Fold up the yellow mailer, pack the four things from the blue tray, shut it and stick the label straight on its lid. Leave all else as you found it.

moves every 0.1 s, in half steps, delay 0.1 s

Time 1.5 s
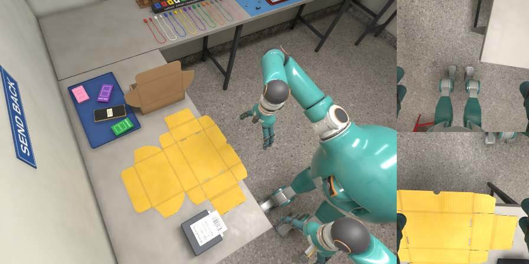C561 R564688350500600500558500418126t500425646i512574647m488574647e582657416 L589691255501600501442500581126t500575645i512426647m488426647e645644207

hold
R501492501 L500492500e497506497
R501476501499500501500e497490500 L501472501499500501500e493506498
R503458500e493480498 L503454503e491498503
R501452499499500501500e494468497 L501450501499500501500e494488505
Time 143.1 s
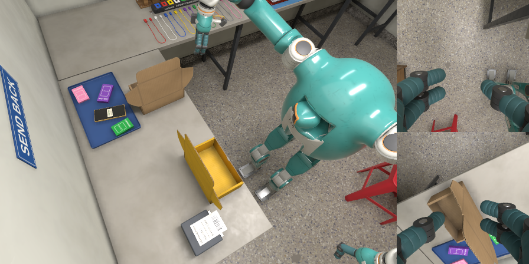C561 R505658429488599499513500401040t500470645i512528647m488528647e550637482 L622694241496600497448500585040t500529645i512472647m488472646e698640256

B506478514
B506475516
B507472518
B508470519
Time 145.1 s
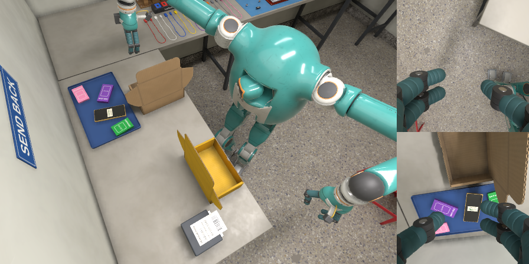C561 R438658425489599495543500410040t500470645i512528647m488528647e463637489 L608694283497600496424500565040t500529645i512472647m488472646e675640322

B506475517
B506477514
B505480512
B505483511
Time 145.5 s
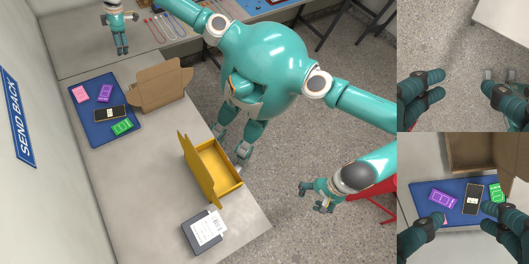C561 R428658422489599494548500412040t500470645i512528647m488528647e451637488 L605694289497600496421500561040t500529645i512472647m488472646e670640330

B504486509
B503489507
B501493505
hold
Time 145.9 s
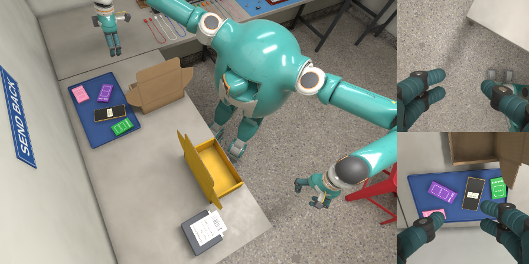C561 R423658420489599494550500413040t500470645i512528647m488528647e445637487 L603694292497600496419500559040t500529645i512472647m488472646e668640334

hold
hold
hold
hold
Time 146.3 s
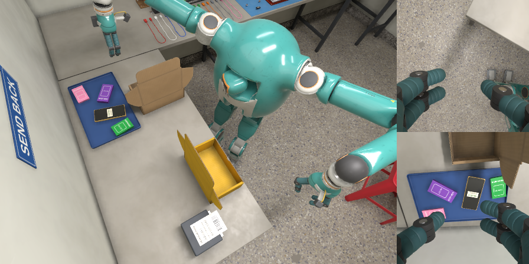C561 R423658420489599494550500413040t500470645i512528647m488528647e445637487 L604694292497600496419500559040t500529645i512472647m488472646e668640335

hold
hold
hold
Ri500501500m500501500
Rt500487502i500514502m500514502
